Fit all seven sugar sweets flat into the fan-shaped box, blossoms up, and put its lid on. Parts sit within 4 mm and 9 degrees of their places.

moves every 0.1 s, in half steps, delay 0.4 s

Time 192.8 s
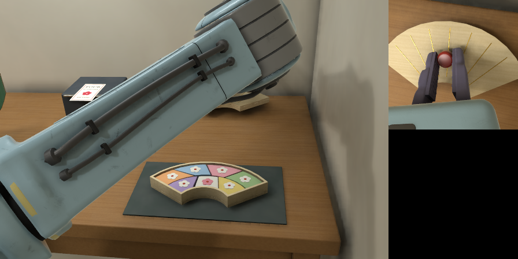C528 R513589469489585552598500520018e513531362

R491500389501504502500
R492500391
R493500393498504501500
R494500390
R494500397500502500500e495460420
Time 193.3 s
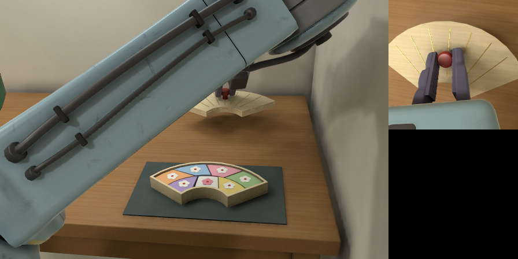C528 R512582444491585552598499517018e519513342

R496502414500502500500e494470434
R497504435e493476448
R497504455500502500500e495486468
R498506473e496492481
hold
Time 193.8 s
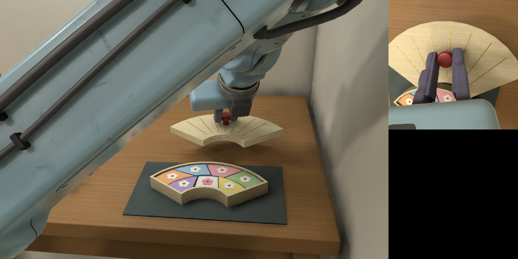C528 R511582415493585553599500514018e519499319

hold
hold
hold
R489502481
R479506464
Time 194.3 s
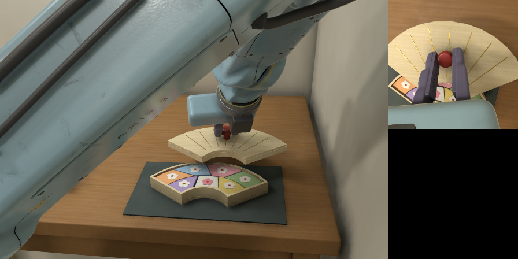C528 R511584406493585553599500513018e518495311

R477506456
R480506461
R480506465
R482506469
R485508474
R487508478
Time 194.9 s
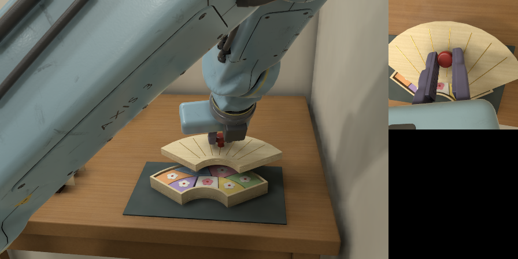C528 R507584400493585553599500513018e514491308

R490506483
R493506488
R496510493
R497514499
R498514501
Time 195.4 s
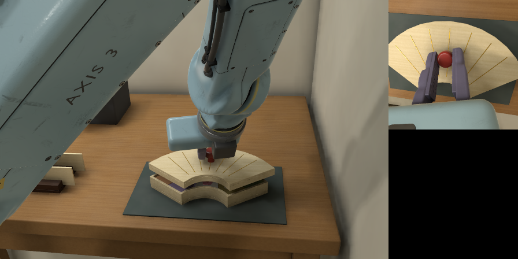C528 R503586392493585553599500513018e509484308

R500512500
R502508499
R500504500
hold
hold
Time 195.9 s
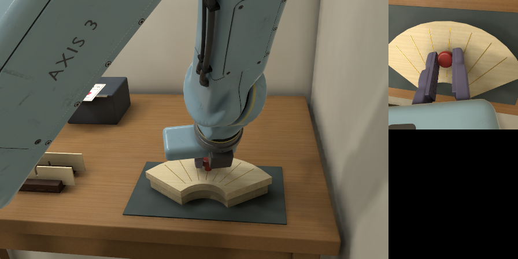C528 R502589390493585553599500513018e505481313

hold
R500500500500500500524
hold
hold
hold
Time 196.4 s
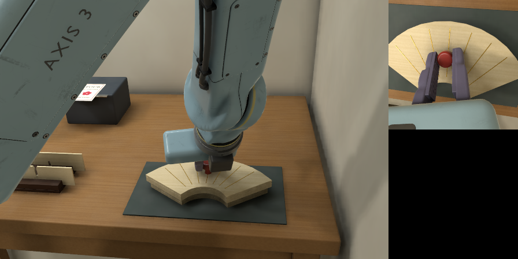C528 R502590390493585553599500513018e504481315

hold
hold
hold
R503500501
R505498501
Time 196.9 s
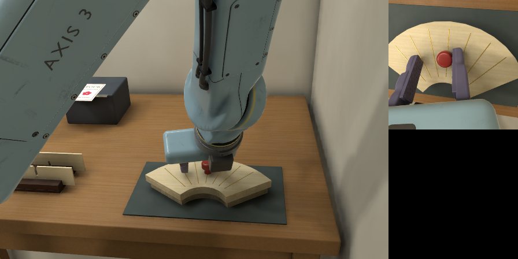C528 R502590390493585553599500513042e504481315

R504484500
R501462497
R496436489
R486418480
R474412467
R466418457
R472438463
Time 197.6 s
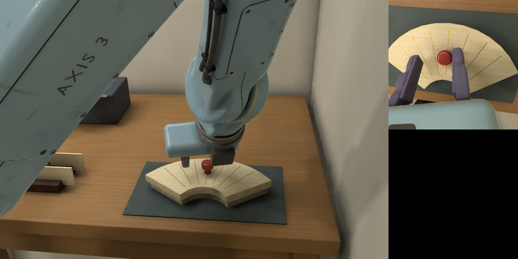C528 R502586390493585553599500513042e508484306

R480460474
R491482489
hold
R498502501
hold
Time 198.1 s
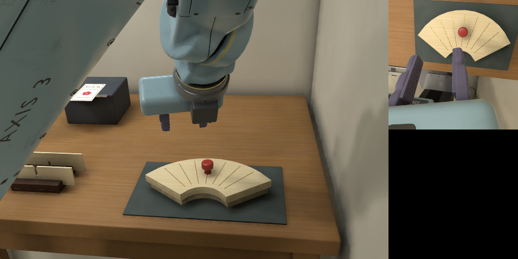C528 R496565381493585553599500513042e503480284

R500500500
hold
hold
hold
hold
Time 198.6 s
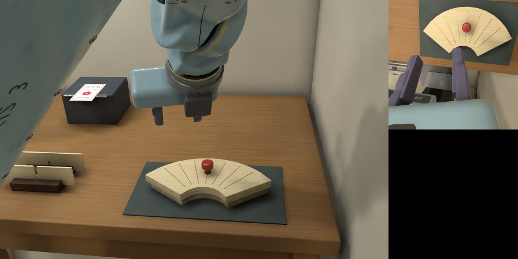C528 R495563380493585553599500513042e502480281

hold
hold
hold
hold
hold
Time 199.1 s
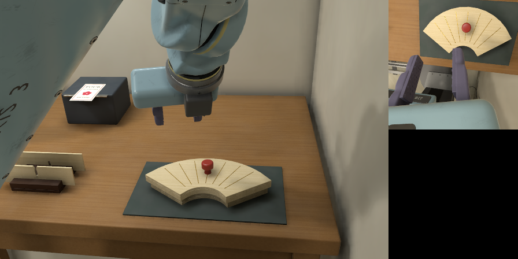C528 R495563380493585553599500513042e502480281

hold
hold
hold
hold
hold
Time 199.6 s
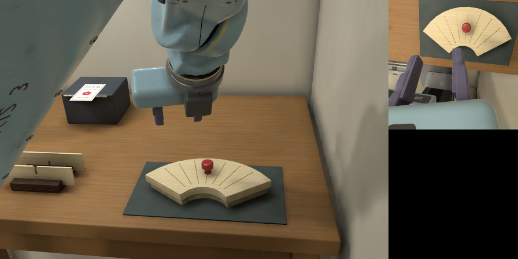C528 R495563380493585553599500513042e502480281

done
